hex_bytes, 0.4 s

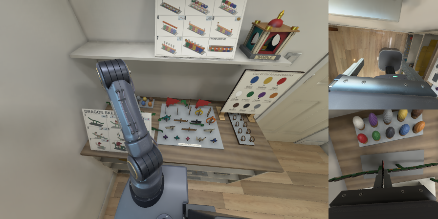R -314 624 567, 3 98 17, 98 0 -18, 3. L -449 438 -222, 0 100 0, 7 0 100, 110. Base. Head -86 49. Camera 761, 0 76 65, 100 0 0

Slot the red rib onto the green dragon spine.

8077F37FE800800800E17800800800800800800000800800800800800
